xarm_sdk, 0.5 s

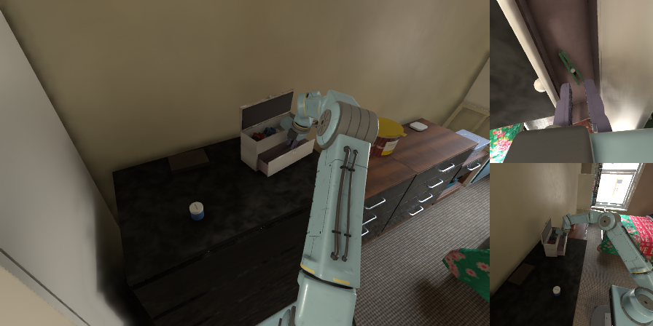R 619 -377 77, 23 5 -97, 95 18 24, 17. Camera 16 145 617, 69 -36 -63, -46 -89 0
arm.set_servo_cartesian([619.3, -377.4, 76.9, 166.4, -0.4, 101.0])
arm.set_gripper_position(199)

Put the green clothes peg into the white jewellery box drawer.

arm.set_servo_cartesian([593.4, -382.0, 152.9, 166.4, -0.4, 101.0])
